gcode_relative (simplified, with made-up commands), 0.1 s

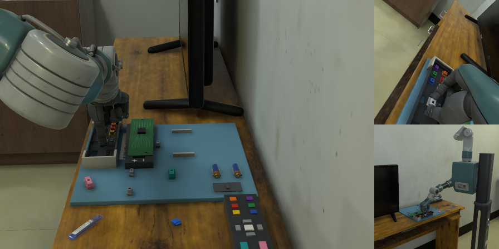R 398 25 36, 1 4 -100, 29 95 5, 2, tips 15 35 124, 16 60 125, 6 44 67, -10 41 60, -21 40 55. Base. Camera 253 -1047 516, 27 88 -39, 95 -30 -1

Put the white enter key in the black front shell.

G91 G1 X0.0 Y0.0 Z0.0 A0.0 B0.0 C0.0 S4.4
M100 (thumb) -0.1 -1.8 0.2
M100 (index) -0.1 1.6 0.2
